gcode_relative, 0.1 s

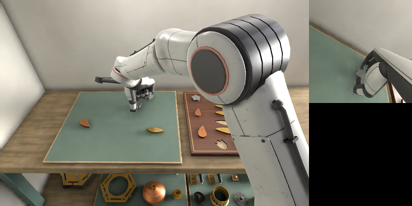R 599 463 29, 0 1 -100, 100 5 0, 19, tips 24 37 155, 24 92 157, 9 61 98, -14 57 88, -30 57 79. Base. Camera -35 213 605, 74 19 -65, 22 -97 -4

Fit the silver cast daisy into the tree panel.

G91 G1 X0.2 Y0.4 Z1.0 A0.0 B0.0 C0.0 S3.5
M100 (middle) 0.0 -0.1 -1.9
M100 (ring) 0.0 0.6 -1.3
M100 (little) -0.6 0.7 -1.9
